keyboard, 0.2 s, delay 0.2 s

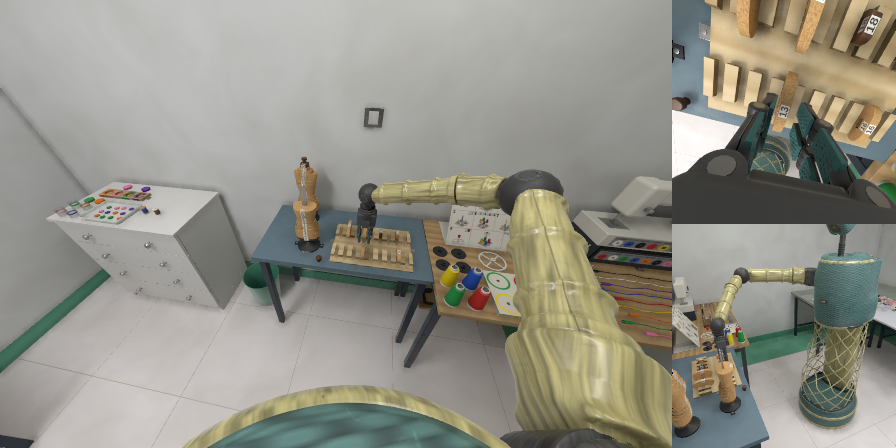R 130 708 750, -1 100 1, 98 1 -17, 29. Base. Head -10 40. Camera 823, 0 64 77, 100 0 0

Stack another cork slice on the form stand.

> d1 f12 s1
